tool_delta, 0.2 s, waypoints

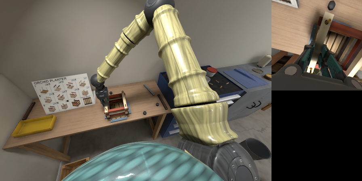R -242 637 480, 0 100 0, 97 0 24, 21. Base. Head -27 46. Camera 783, 0 72 69, 100 0 0

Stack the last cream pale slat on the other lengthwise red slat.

R500500501500500500515
